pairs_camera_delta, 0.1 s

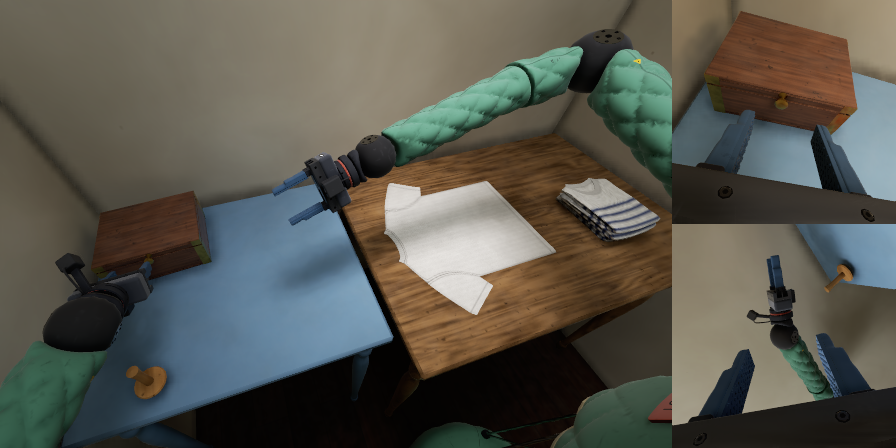R -98 -37 606, -86 49 -12, 40 80 43, 60. L -432 102 633, -31 -23 92, 93 -28 25, 55. Base. Camera 1522, 0 -66 -75

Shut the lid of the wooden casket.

done
